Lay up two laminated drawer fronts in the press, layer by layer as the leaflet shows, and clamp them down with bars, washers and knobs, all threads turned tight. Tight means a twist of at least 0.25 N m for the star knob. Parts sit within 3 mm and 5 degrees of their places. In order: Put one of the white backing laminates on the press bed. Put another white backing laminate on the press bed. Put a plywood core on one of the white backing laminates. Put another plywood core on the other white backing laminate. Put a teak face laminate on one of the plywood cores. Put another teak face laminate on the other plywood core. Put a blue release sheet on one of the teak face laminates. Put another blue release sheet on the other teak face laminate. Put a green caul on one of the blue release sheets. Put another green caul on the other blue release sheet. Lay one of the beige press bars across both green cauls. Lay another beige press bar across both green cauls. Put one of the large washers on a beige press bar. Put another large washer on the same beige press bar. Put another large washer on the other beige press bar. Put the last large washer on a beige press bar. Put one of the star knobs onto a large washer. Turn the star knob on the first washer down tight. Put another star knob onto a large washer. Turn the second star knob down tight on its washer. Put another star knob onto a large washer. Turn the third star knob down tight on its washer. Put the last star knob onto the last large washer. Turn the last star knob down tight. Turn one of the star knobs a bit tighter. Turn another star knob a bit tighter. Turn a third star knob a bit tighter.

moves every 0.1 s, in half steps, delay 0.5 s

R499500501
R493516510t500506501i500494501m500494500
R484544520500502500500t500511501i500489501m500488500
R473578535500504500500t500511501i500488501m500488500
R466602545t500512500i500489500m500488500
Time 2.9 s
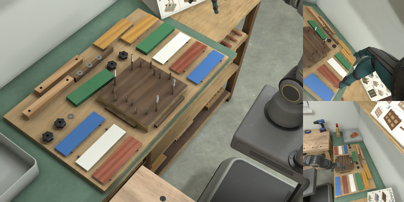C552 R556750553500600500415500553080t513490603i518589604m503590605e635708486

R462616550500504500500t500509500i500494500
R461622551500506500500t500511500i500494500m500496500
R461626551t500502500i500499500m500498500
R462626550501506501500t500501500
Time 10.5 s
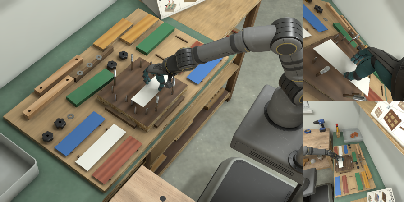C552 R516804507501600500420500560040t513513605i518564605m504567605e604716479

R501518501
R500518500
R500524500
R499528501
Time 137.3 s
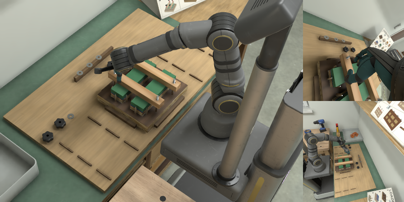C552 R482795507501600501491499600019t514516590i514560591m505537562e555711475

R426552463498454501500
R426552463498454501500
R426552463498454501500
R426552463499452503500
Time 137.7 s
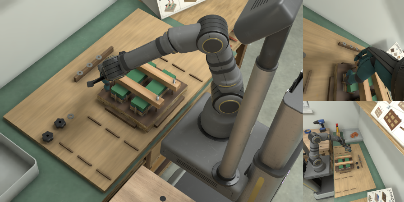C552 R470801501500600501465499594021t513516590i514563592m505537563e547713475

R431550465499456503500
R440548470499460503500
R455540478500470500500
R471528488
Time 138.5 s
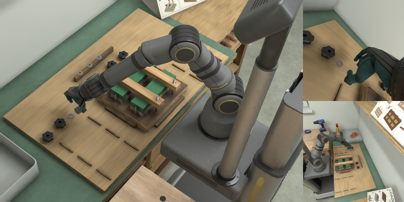C552 R447818488501600500424500565021t513516590i514563592m505537563e530724475

R501498502
hold
R501502502
R501520502501502502500
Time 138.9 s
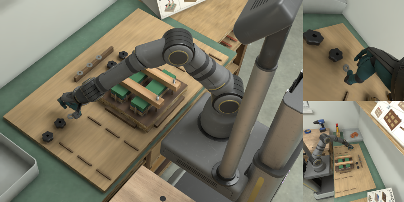C552 R444821487501600500420501560021t513516590i514563592m505537563e528726475

R499538503
R499546503
R499542503
R502526504
hold
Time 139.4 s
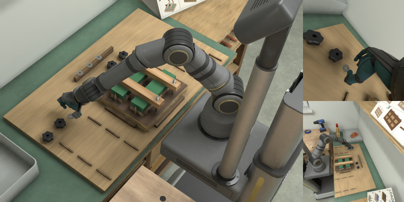C552 R444822487500600500420500560021t513516590i514563592m505537563e528726475

hold
hold
R501502502
hold
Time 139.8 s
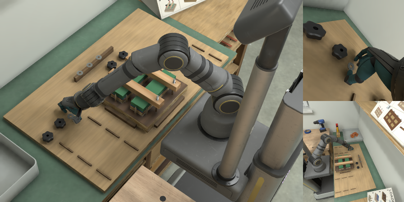C552 R443829487500600500420500560021t513516590i514563591m505537563e525729473

Rt501505500i501495500
Rt501511500i501490501
Rt500502500i500498500m500500499
Rt500503499i500498499m500500497
Rt500501499i500499499
Rm500500497
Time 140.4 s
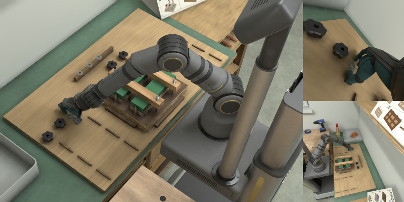C552 R443829487499600500420499560020t514517590i514562591m505537563e525730473

Rt500502500m500500497
Rt500502500i500498500
Rt500502500i500498500m500500497
hold
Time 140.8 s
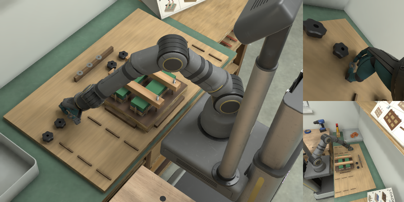C552 R444829487500600500420499560011t514523590i515556590m505537560e525730473

Rt500503500i500497500m500500498
Rt501503499m500501498
hold
hold
R501494502
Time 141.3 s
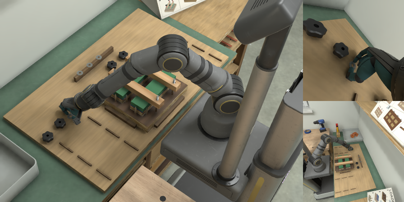C552 R444829487500600500420500560009t514524590i515555590m505537557e525730473

R501484502
R501466502t500502500i500498500m500499501
R504448503m500499502
R516426514
R533412526
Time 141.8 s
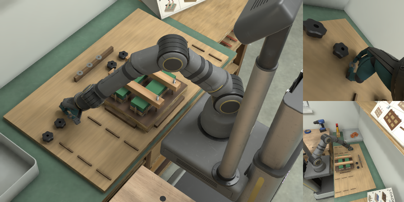C552 R444829487500600500420499560010t514524590i515555591m505538554e525730473

R556408546
R574414559
R586422569
R590428573
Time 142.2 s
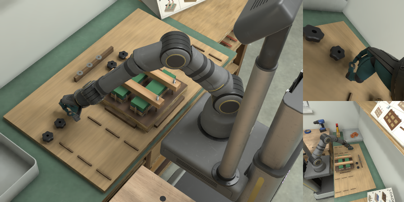C552 R445820488499600500420499560009t514524591i515555592m505537556e528726474

R592430577
R591430575
R594434576
R594442576
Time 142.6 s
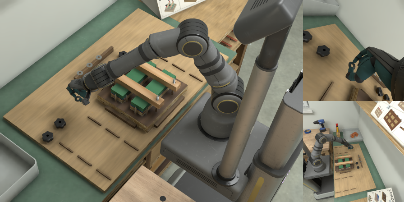C552 R456806497499600500420499560009t514524591i515555592m505537556e542716478

R580468565
R561494550
R537510533
R521510519
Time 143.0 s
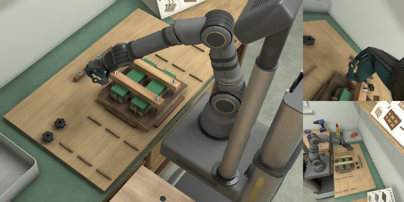C552 R469796508499600500420499560009t514524591i515555592m505537556e558710479

hold
hold
hold
hold
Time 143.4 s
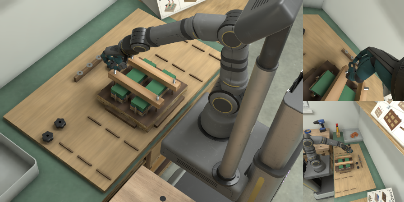C552 R481793517499600500420499560009t514524591i515555592m505537556e567708477

R499508503
R500516504
R500524504
R499524503
R499522503
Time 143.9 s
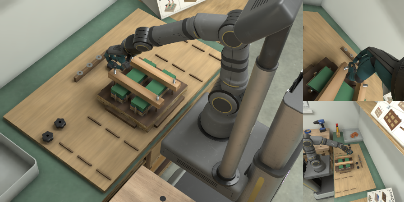C552 R482794518500600500420500560009t514524591i515555592m505537556e567708477

R499516503
R501512502
R501512502
R500514500
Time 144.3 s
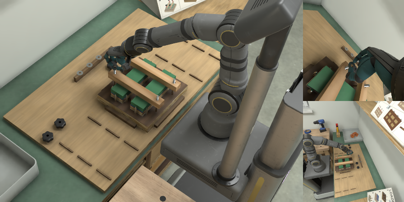C552 R482797518500600500420500560009t514524591i515555592m505537556e565709478

R500518500
R500518500i501497498m500500501
R501518502
R501514502
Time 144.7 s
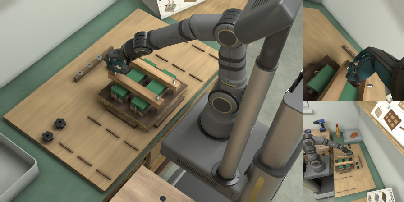C552 R482799518500600500420499560009t514524591i514555592m505537556e564709478

Ri500497499
hold
hold
Ri501498499
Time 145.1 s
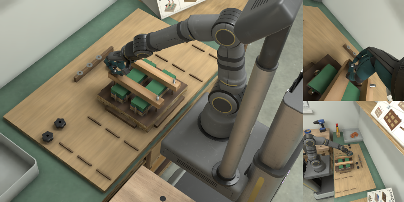C552 R482802518500600500420500560009t514524591i515555591m505537557e562709479

R501498502t500501500i500499500
Rt500499500i500501500
R498490501t500498500
R495464503t500497500i500502500
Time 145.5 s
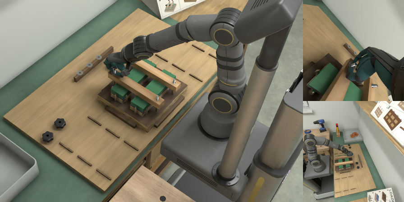C552 R482803518500600500420500560009t514524591i515555591m505537557e562709479

R484440508t499494500i499506500m500500502
R452444524t499493501i499507500m500500503
R417472539t499495500m500500504
R393516549m500500503
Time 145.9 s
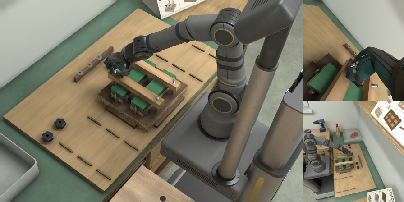C552 R482803518500600500420500560010t514524591i515555591m505537557e562709479

R387550552m500500502
R394574551
R399584548m500500501
R414582543
